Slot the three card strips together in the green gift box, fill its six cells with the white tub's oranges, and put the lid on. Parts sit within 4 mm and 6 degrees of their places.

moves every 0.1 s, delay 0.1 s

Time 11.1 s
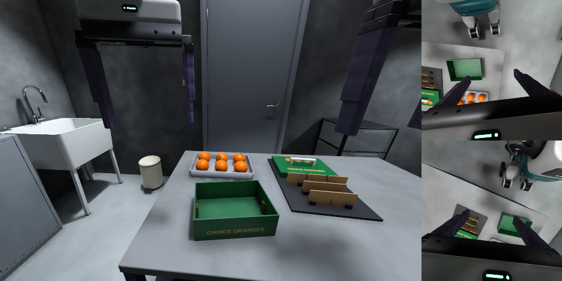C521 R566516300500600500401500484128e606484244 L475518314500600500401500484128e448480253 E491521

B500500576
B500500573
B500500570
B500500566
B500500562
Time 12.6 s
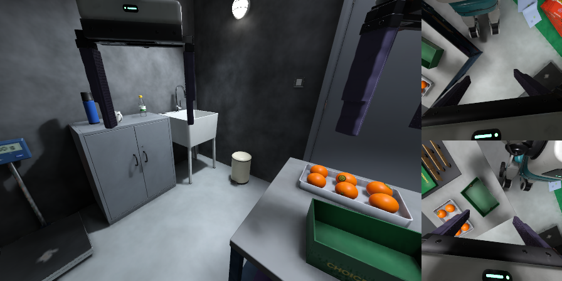C521 R566516300500600500401500484128e606484246 L475518314500600500401500484128e447480252 E491521

hold
hold
hold
hold
R500499500 L500499500
R500495500e500495500 L500495500e500495500
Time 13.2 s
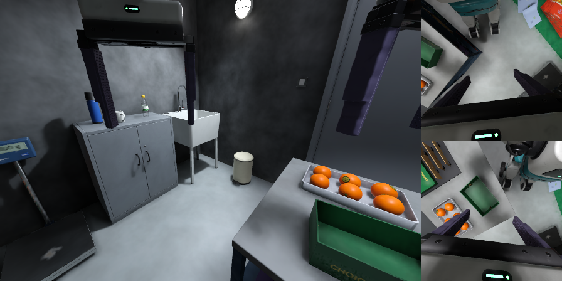C521 R566516300500600500401500484128e606484247 L475518315500600500401500484128e447480252 E491521

R500489500e500489500 L500489500e500489500
R500483500e500483500 L500483500e500483500
R500478500e499479500 L500478500e501481501
R500475500e498477501 L500475500e502481502
R500477500e499479501 L500477500e501481501
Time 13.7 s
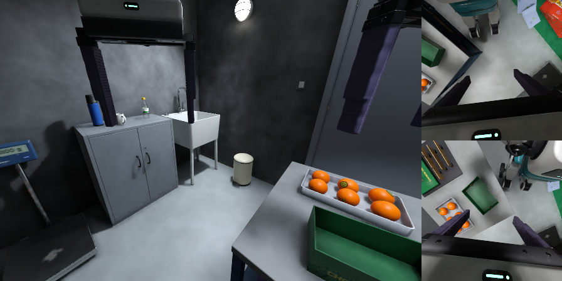C521 R566515300500600500401500484128e605484247 L475517315500600500401500484128e448481252 E491521

R500480500e500480500 L500480500e500480500
R500481500e500480500 L500481500e500480500
R500480500e500480500 L500480500e500480500
R500480500e500480500 L500480500e500480500
R500480500e500480500 L500480500e500480501
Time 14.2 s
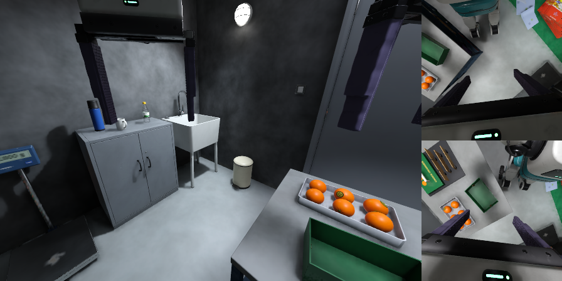C521 R566515300500600500401500484128e605484247 L475516315500600500401500484128e448481252 E491521

R500481500e500480500 L500481500e500480500
R500481500e500480500 L500481500e500480500
R500480500e500480500 L500480500e500480500
R500480500e500480500 L500480500e499480500
R500484500e502481500 L500484500e498478498
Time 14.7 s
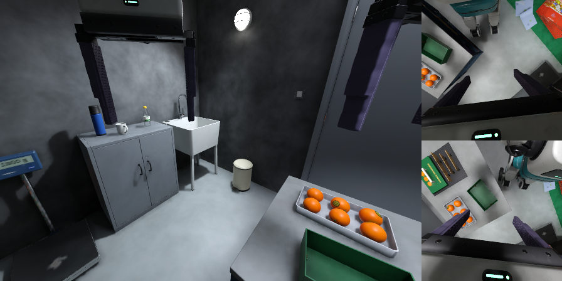C521 R566515300500600500401500484128e605484247 L475516315500600500401500484128e448481252 E491521

R500491500e504486500 L500491500e497482497
hold
hold
hold
hold
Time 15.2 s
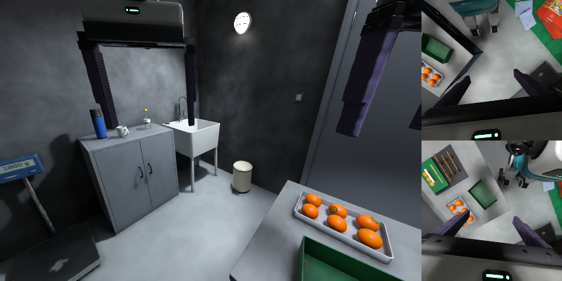C521 R566517300500600500401500484128e606485247 L475518315500600500401500484128e447480251 E491521

hold
E495501
E476506
E446514
E412524
E384531
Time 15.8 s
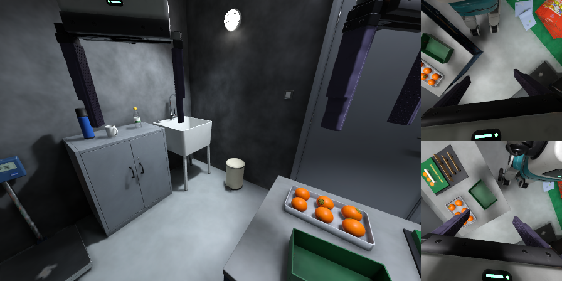C522 R560516305500600500403500475128e604484256 L467517312500600500403500475128e445480247 E485522

E368535
E367535
E381532
E407525
E442515
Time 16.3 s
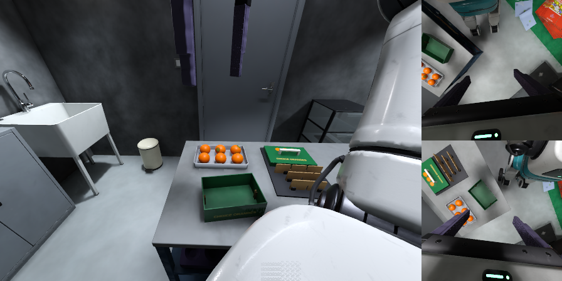C533 R498512325500600500439500421128e563480313 L422513273500600500439500421128e444476208 E447532

hold
hold
hold
hold
hold
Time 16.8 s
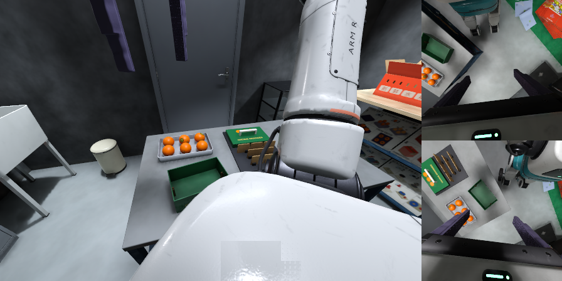C536 R479510323500600500456500410128e545478324 L414512257500600500456500410128e449474197 E436535

hold
R509508508500508500460
R519517516500517500460
R528524523500524500460
R533529527500529500500
R534531529500531500460e538519502
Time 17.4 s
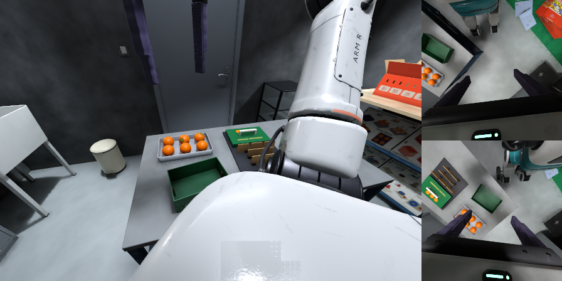C536 R488519330500600500433500426105e553483327 L414512257500600500456500410128e449474197 E436535

R534531529500531499460e538511490
R535530529500532499460e534513490
R535530529500532500460e531512488
R535531530500531499480e529512487
R535531529501531499500e525514490
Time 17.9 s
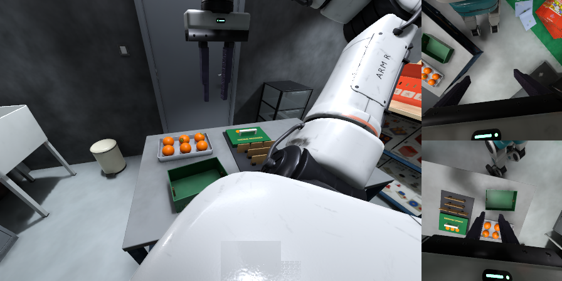C536 R507536346499600499403499478038e573493325 L414512257500600500456500410128e449474197 E436535

R534533528501531499500e523515491
R533534528501530499500e520512489
R533535528501529499500e516508488
R532536527501528499500e514511492
R531536526501527499500e512512495
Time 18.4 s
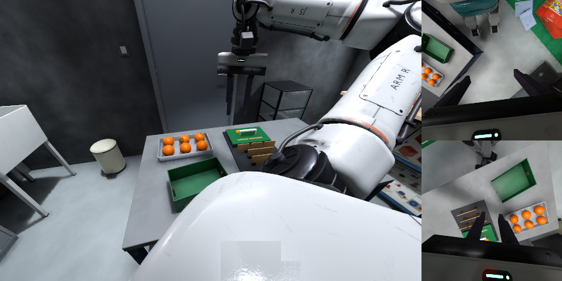C536 R525555361499600499406500534038e585500320 L414512257500600500456500410128e449474197 E436535

R531537526500527499500e509507495
R531538526500528499500
R531538526501527499500
R531537526501527499500
R531537526501527500500
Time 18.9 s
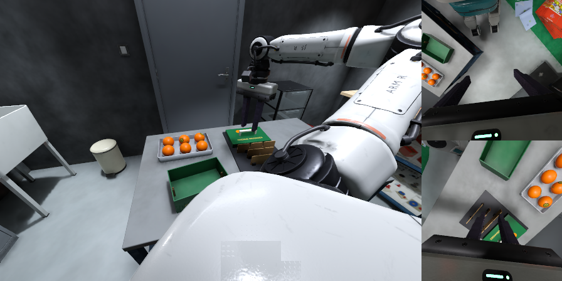C535 R542576375500600499436501577038e589505318 L414512257500600500456500410128e449474197 E436535

R530538526501527500500
R529536525501526499500
R524529521501521499500
R517521515501516499500
R510512508501509500500
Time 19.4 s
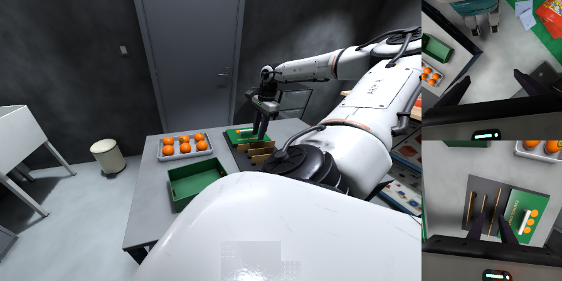C536 R557595388500600499477501597038e589509322 L414512257500600500456500410128e449474197 E436535

R504505504501504500500
R501501502
hold
hold
R500500500
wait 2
R499512501500500500486
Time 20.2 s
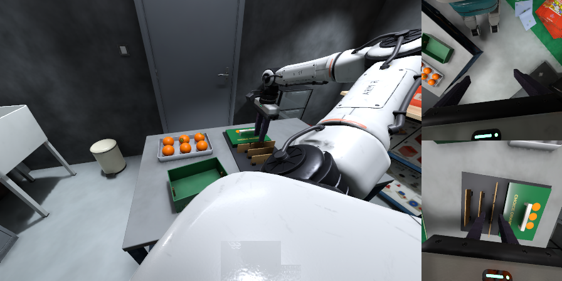C536 R559597390500600500483500598038e588510323 L414512257500600500456500410128e449474197 E436535

R499524502
R499529501
R500526501
R500516500
hold
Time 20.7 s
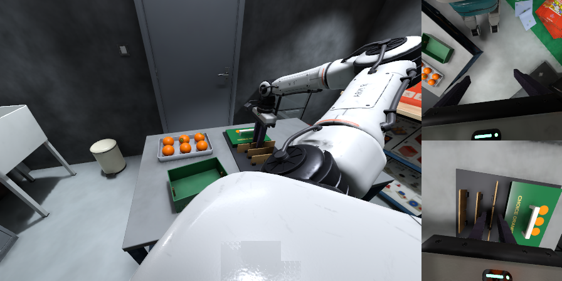C536 R558608390500600500483500598024e587513327 L414512257500600500456500410128e449474197 E436535

hold
R500499500500499500476
hold
hold
hold
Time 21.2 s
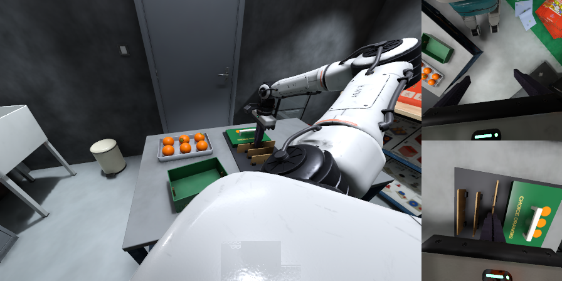C536 R558610390500600500482500598002e587513327 L414512257500600500456500410128e449474197 E436535

hold
hold
R500488500
R500473500
R499460499500499500500
R497455497500498500500
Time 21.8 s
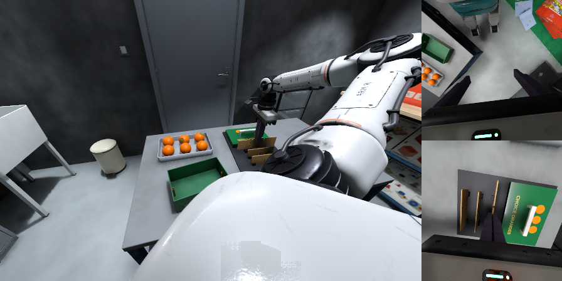C536 R558602390500600500482500598002e588511325 L414512257500600500456500410128e449474197 E436535

R489461491500497500500
R479473483499497500500e501492492
R469487475499497500500e501494494
R461497469500497500500
R457502467500497500500
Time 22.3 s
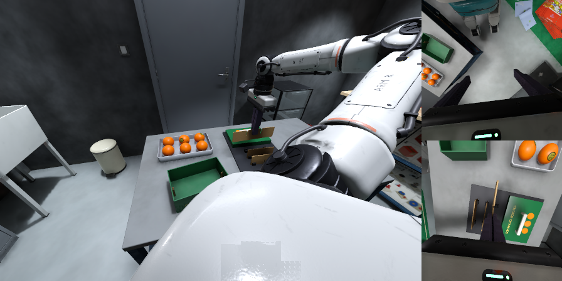C536 R547586381500600501476500597002e588505320 L414512257500600500456500410128e449474197 E436535

R457503466499497500500
R457504466499497501500
R457504466499497501500
R457503466499497501500
R456503466499497501500
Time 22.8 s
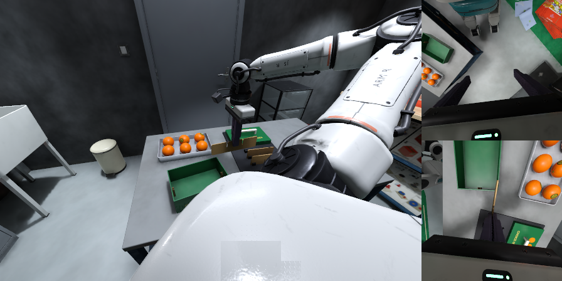C535 R524588363501600501471500596002e585502322 L414512257500600500456500410128e449474197 E436535

R456504466499497501500
R457504466500497501500
R457503466500497501500
R458503467499497501500
R466503473499498501500
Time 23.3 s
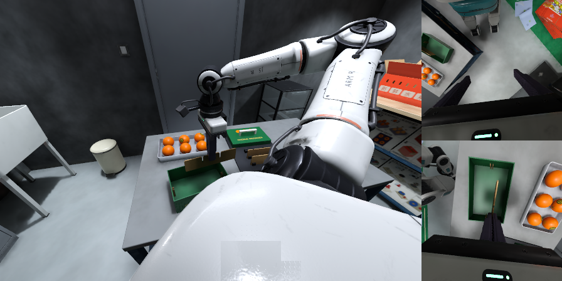C535 R500590344501600501465499594002e574505334 L414512257500600500456500410128e449474197 E436535

R475503481499498501500
R485501489
R493500495
R497500498
hold
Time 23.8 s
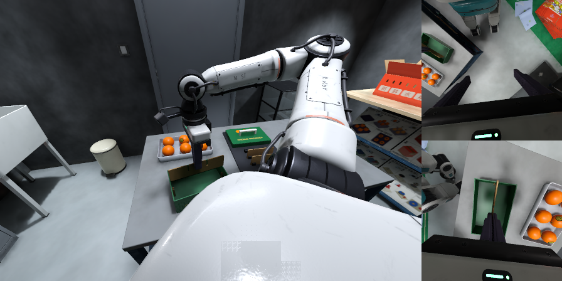C535 R491591337500600500463500593002e564511343 L414512257500600500456500410128e449474197 E436535

hold
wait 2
R500507500
R501514501500499500500
R501518501
R500518500
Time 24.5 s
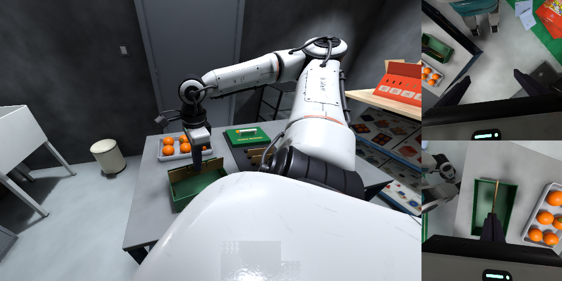C535 R491594337500600500463500593002e564512344 L414512257500600500456500410128e449474197 E436535

R500519500
R500519500
R500519500
R500520500
R500519500
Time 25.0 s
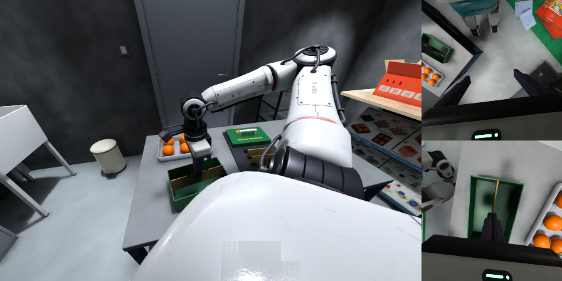C536 R491604337500600500462500593002e562516347 L414512257500600500456500410128e449474197 E436535

R500517500
R500510500
hold
hold
hold
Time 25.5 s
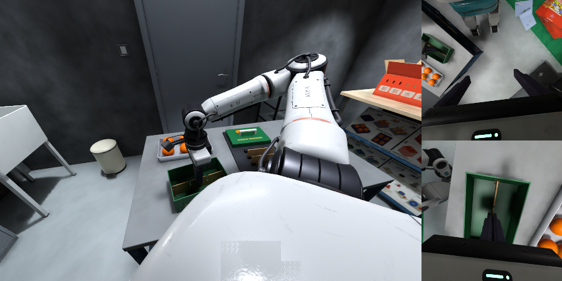C535 R491611337500600500462500593002e561520348 L414512257500600500456500410128e449474197 E436535

R500501500500500500518
hold
hold
hold
hold
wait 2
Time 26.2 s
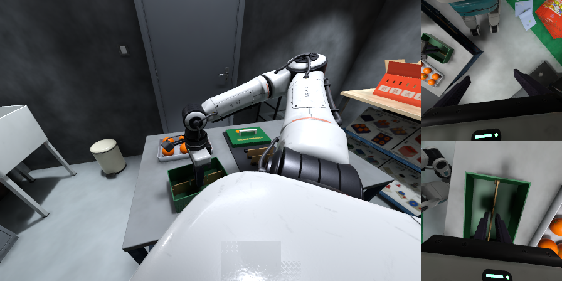C536 R491611337500600500462500593020e561520348 L414512257500600500456500410128e449474197 E436535

hold
R500487500500501500500
R500473500500502500500
R503463502500502500500
R507461505500503500518
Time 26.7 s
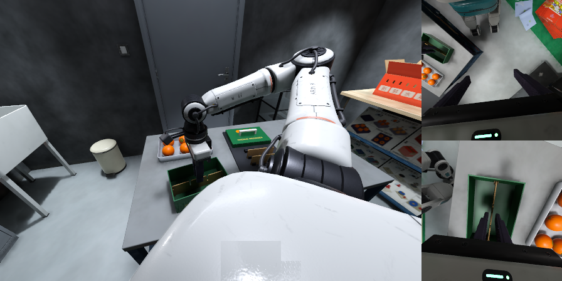C536 R491603337500600500464500593020e562517347 L414512257500600500456500410128e449474197 E436535

R518472512500504500500
R529486519499503499500
R537496524499503499500
R542501527500503500500
R543503529501503500500
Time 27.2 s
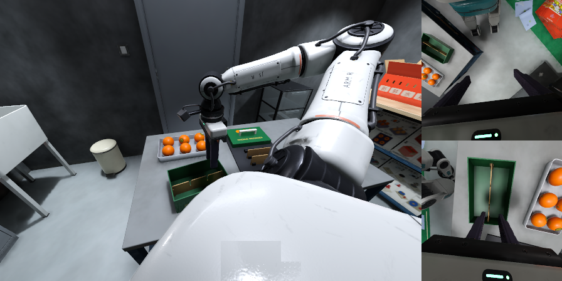C536 R505593346500600499470500595038e575506335 L414512257500600500456500410128e449474197 E436535

R544503529500504499500
R544503529500504499500
R544503529501503499500
R544503529501503499500
R543503529500503499500
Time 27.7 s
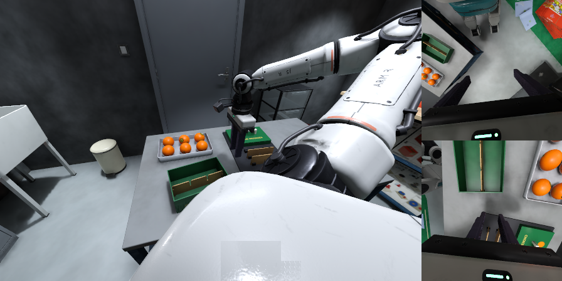C536 R529595362499600500476500597038e586502321 L414512257500600500456500410128e449474197 E436535

R543503529500503499500
R542503527501503499500
R534502522501503499500
R524502516
R513501509500501499500 L499500500
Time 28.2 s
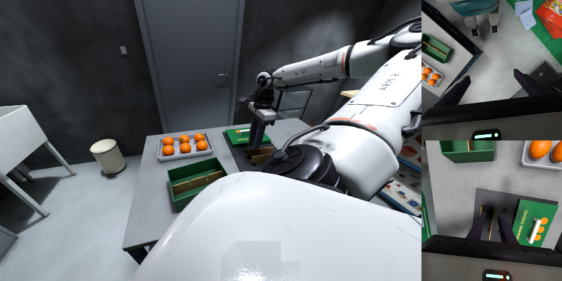C535 R550596376500600499481500598038e590504317 L414512257500600500456500410128e449474197 E436535

R506500504
hold
hold
R500500501
hold
hold
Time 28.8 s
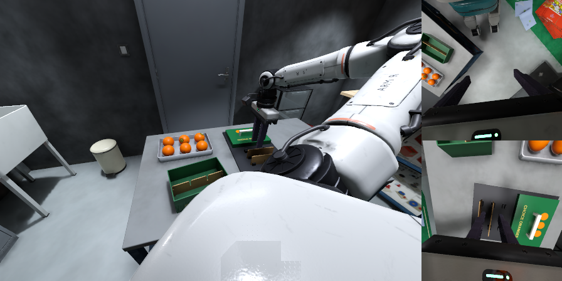C536 R553596378500600499482501598038e590505317 L414512257500600500456500410128e449474197 E436535

hold
R500508500501501501486
R500516501
R499521501
R499523500
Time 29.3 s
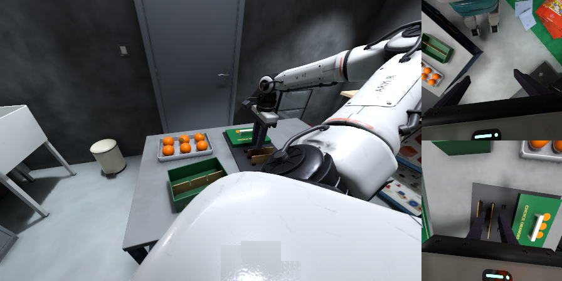C535 R553601378500600500483500599032e590505318 L414512257500600500456500410128e449474197 E436535

R500521500
R500517500
R500510500
hold
R500500500
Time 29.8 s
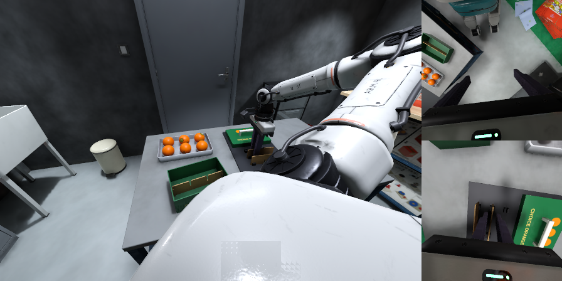C536 R553610378500600500483500599024e589508321 L414512257500600500456500410128e449474197 E436535

R500500500500500500476
hold
hold
hold
hold
hold
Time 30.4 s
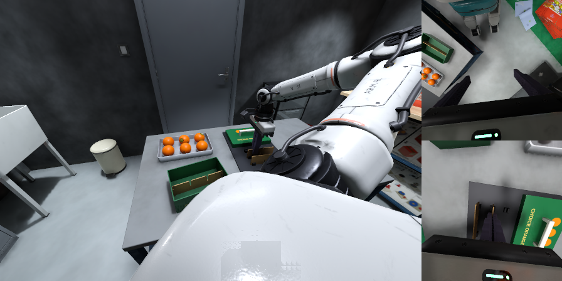C536 R553610378500600500483500599002e589508321 L414512257500600500456500410128e449474197 E436535

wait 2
R500488500
R500475500500498500500
R501467500500492500500
R500466499500485500500
R497468498500482500500
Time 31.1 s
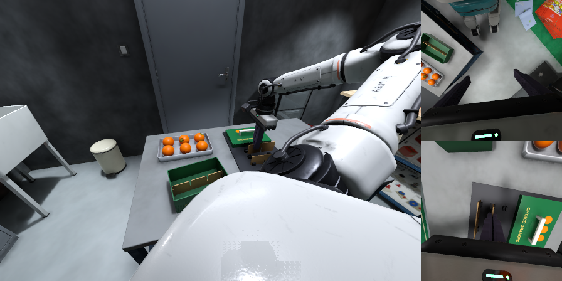C535 R553601378500600500477499597002e590506318 L414512257500600500456500410128e449474197 E436535

R494472496500482500500
R489478492499482500500
R484485487499482500500e502502498
R479493483500482500500e502503499
R474499480500482500500
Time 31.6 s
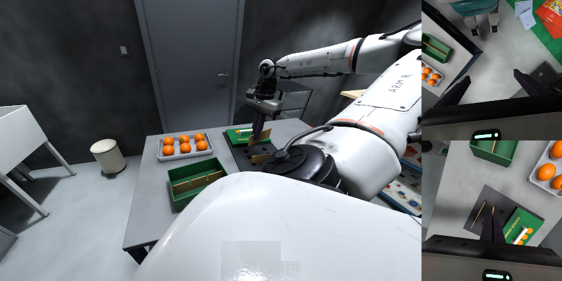C535 R548587374500600500446500584002e591504314 L414512257500600500456500410128e449474197 E436535

R472501478500482500500
R471502478500482500500
R471502478499482500500
R471502478499482500500
R472502478499482500500
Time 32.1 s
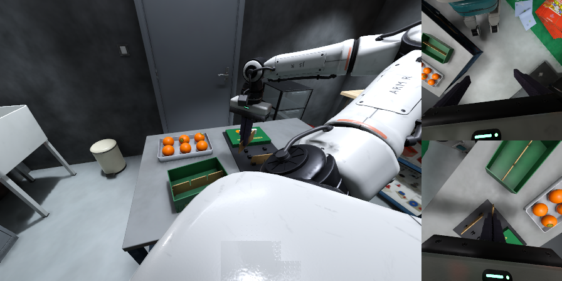C535 R533587363500600501420500560002e591505316 L414512257500600500456500410128e449474198 E436535

R471503478500482501500
R471503478500482501500
R471502478499482500500
R471502478499482500500
R471502478500482500500
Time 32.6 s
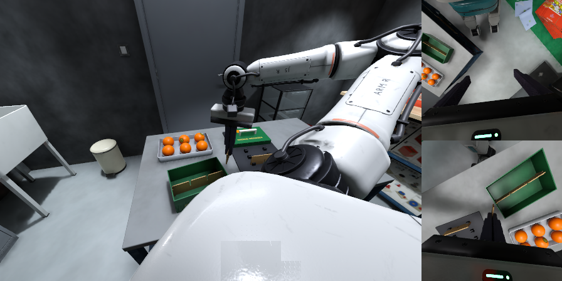C535 R517588351500600500404500529002e586508325 L414512257500600500456500410128e449474198 E436535

R472502477500482501500
R472502477499482501500
R471502478499482500500
R471502479500483500500
R474502481500484500500
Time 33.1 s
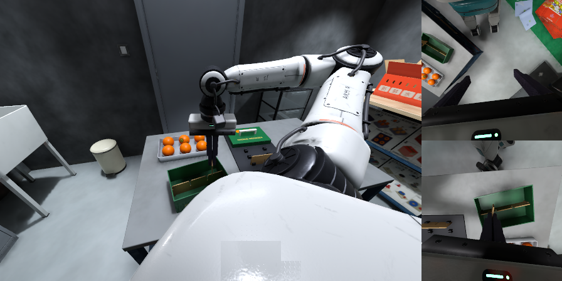C535 R501589338500600500400500495002e576517339 L414512257500600500456500410128e449474197 E436535

R478502482499486500500
R480502484499488500500e460570525
R481502486500488500500e455568518
R483502487501489500500e460546510
R489501491501493500500e474520504
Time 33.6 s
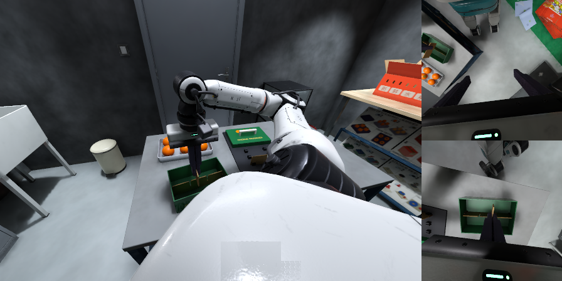C536 R489590329500600500405500469002e556547353 L414512257500600500456500410128e449474197 E436535

R495500495500497500500e489504501
Re498497500
hold
hold
hold
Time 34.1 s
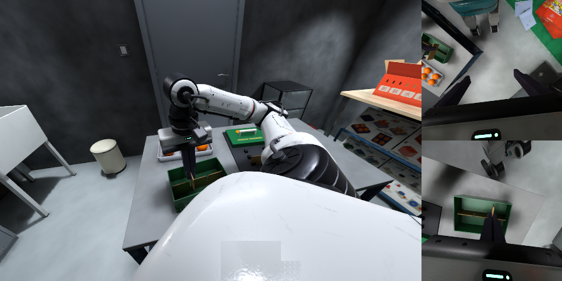C536 R486590326500600500407500463002e549552354 L414512257500600500456500410128e449474197 E436535

hold
R500507501e506492499
R500515502499499500500e511488498
R500518501e512491498
R500519500e510495498
R500520500e507497498
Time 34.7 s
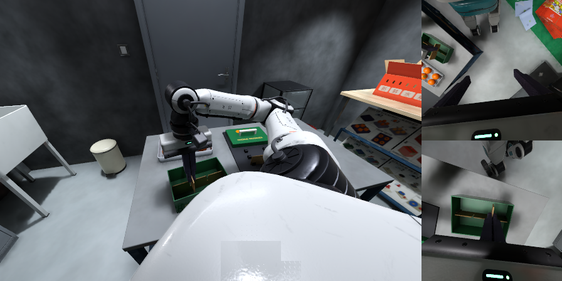C535 R486595327500600499408500462002e553549354 L414512257500600500456500410128e449474197 E436535

R500520500e504498498
R500519500e503498498
R500519500
R500519500
R500517500
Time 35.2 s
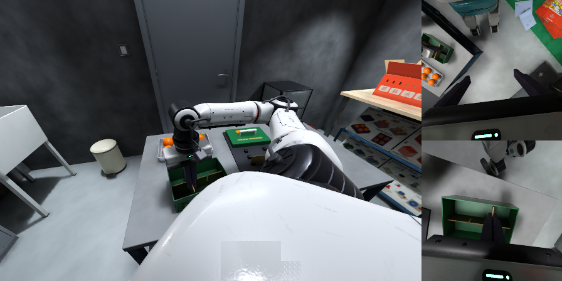C536 R486607327500600499408500462002e556548353 L414512257500600500456500410128e449474197 E436535

R500510500
hold
hold
hold
R500502500500500500518
hold
